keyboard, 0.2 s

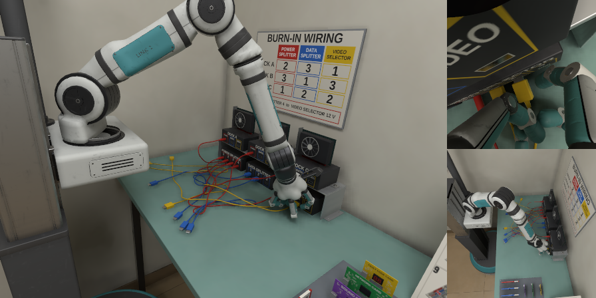R 274 480 759, 40 84 38, -61 55 -58, 39, tips 0 28 100, 29 1 141, 16 22 108, -16 22 108, -19 2 142. Base. Camera 1305, 2 36 93, 100 -6 0

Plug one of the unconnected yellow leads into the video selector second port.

> f1 s1 k1 e1 x1 little 1 -5 -3
